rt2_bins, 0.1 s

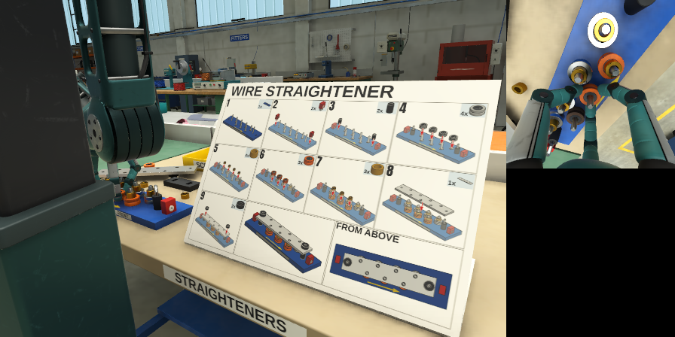R 250 219 35, 0 0 -100, -97 25 0, 27, tips 0 -22 152, 18 11 152, -19 11 153. Base. Camera -302 -371 295, 87 40 -28, 40 -92 -5

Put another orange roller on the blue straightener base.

0 128 128 128 128 128 128 207 128 115 133 144 137 136 112 137 136 128 128 128
